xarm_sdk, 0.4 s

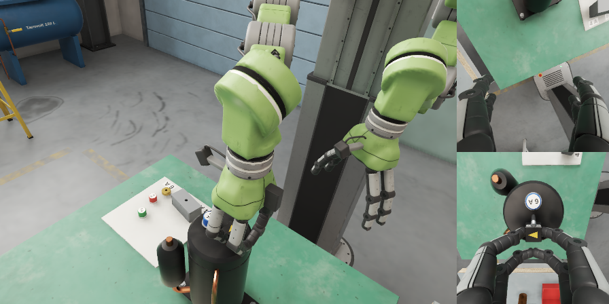R 575 98 250, 0 0 -100, -100 -3 0, 18, tips 19 -16 146, 18 19 146, -18 5 140, -18 -5 140. L 342 180 237, 7 -9 -99, -41 -91 5, 126, tips 18 74 147, 18 -74 147, -18 -74 147, -18 74 147. Base. Camera 835 269 659, -62 -49 -61, -65 76 5
right.set_servo_cartesian([575.0, 97.6, 249.6, -179.8, -0.2, -88.1])
right.set_gripper_position(124)
right.move_thumb(19.2, -15.8, 145.8)
right.move_index(18.4, 18.7, 145.9)
right.move_middle(-18.4, 4.6, 140.5)
right.move_ring(-18.4, -4.6, 140.4)
left.set_servo_cartesian([342.0, 179.8, 236.8, 177.1, -5.6, -23.8])
left.set_gripper_position(850)
left.move_thumb(18.4, 74.0, 146.6)
left.move_index(18.4, -74.1, 146.5)
left.move_middle(-18.4, -74.1, 146.5)
left.move_ring(-18.4, 74.1, 146.5)
base.move(0.0, 0.0, 0.0)

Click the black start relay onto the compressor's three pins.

right.set_servo_cartesian([572.9, 97.2, 228.8, -179.9, -0.1, -88.1])
right.set_gripper_position(26)
right.move_thumb(18.2, 22.2, 121.8)
right.move_index(18.4, -32.4, 109.7)
right.move_middle(-18.4, -29.5, 113.7)
right.move_ring(-18.4, 29.5, 113.7)
left.set_servo_cartesian([341.1, 179.5, 237.0, 177.2, -5.6, -23.8])
